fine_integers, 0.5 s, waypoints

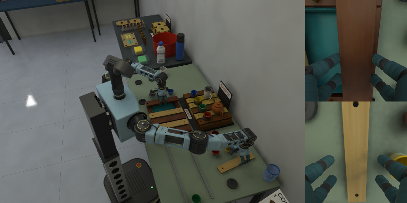R 553 -508 900, 0 0 -100, 12 99 0, 65, tips 19 -41 131, 19 40 131, -19 40 131, -19 -41 131. L 425 154 915, 0 0 -100, 31 95 0, 42, tips 19 29 130, 19 -30 131, -19 -29 131, -19 29 131. Base. Camera -203 -870 2072, 34 63 -70, 86 -51 -4
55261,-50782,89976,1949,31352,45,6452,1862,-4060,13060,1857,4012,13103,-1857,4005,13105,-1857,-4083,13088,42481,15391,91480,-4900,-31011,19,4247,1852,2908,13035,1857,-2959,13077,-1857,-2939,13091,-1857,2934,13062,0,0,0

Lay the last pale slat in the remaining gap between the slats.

55270,-50792,89963,1950,31352,33,6442,1862,-4040,13059,1857,4017,13108,-1857,4010,13109,-1857,-4047,13088,42470,15374,90274,-4930,-30988,25,2775,1852,2062,12816,1857,-1609,12730,-1857,-1589,12751,-1857,1575,12712,-2,-6,0
